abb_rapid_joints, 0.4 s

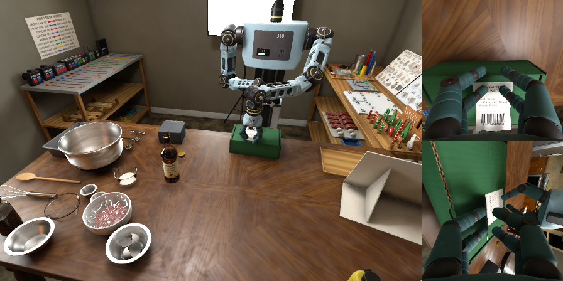R joints -14 7 -47 120 135 66 -132, 412 -27 1005, 82 2 -57, 57 1 82, 7, tips 18 -16 131, 19 7 128, -19 6 128, -19 -16 131. L joints 60 -2 -66 55 52 -91 142, 522 -23 984, 0 0 -100, 3 -100 0, 21, tips 18 20 131, 19 -18 131, -19 -16 130, -19 19 130. Torso joints 858. Base. Camera 1423 59 1581, -79 -24 -56, -29 96 -1
T_ROB_R: MoveAbsJ [-13.9,7.0,-47.5,120.5,134.7,66.1,-132.1], vmax, fine, tool0;
T_ROB_R: g_MoveTo 7.3;
T_ROB_R: Set_thumb [18.4,-16.3,130.6];
T_ROB_R: Set_index [18.6,7.2,128.2];
T_ROB_R: Set_middle [-18.6,6.1,128.3];
T_ROB_R: Set_ring [-18.6,-16.3,131.4];
T_ROB_L: MoveAbsJ [59.7,-2.4,-66.1,55.2,51.6,-90.8,142.1], vmax, fine, tool0;
T_ROB_L: g_MoveTo 21.4;
T_ROB_L: Set_thumb [18.3,19.8,131.0];
T_ROB_L: Set_index [18.6,-17.8,131.2];
T_ROB_L: Set_middle [-18.6,-16.0,130.2];
T_ROB_L: Set_ring [-18.6,18.9,130.5];
Set_torso [857.6];
Set_base [0.0,0.0,0.0];

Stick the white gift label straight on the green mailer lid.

T_ROB_R: MoveAbsJ [-18.0,8.4,-48.9,125.4,132.4,67.6,-132.6], vmax, fine, tool0;
T_ROB_R: g_MoveTo 0.0;
T_ROB_R: Set_thumb [18.4,-11.1,129.3];
T_ROB_R: Set_index [18.6,5.1,128.4];
T_ROB_R: Set_middle [-18.6,3.7,128.4];
T_ROB_R: Set_ring [-18.6,-7.9,128.3];
T_ROB_L: MoveAbsJ [59.4,-2.9,-66.4,52.9,51.1,-89.2,141.2], vmax, fine, tool0;
T_ROB_L: g_MoveTo 24.8;
T_ROB_L: Set_thumb [18.4,20.7,131.0];
T_ROB_L: Set_index [18.6,-19.8,131.5];
T_ROB_L: Set_middle [-18.6,-22.1,132.7];
T_ROB_L: Set_ring [-18.6,21.7,132.0];
Set_base [-0.2,0.1,0.0];
